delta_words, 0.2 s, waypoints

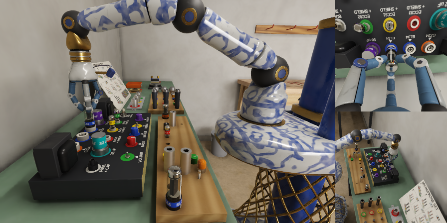R -268 173 549, 0 100 -1, -52 0 -86, 22, tips 0 -18 145, 17 10 145, -17 9 145. Base. Camera 318, 0 32 95, 100 -1 0

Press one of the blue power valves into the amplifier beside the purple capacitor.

R left 1 down 1 tipright 1 close 15t500522488i471483480m530483480 B500500500
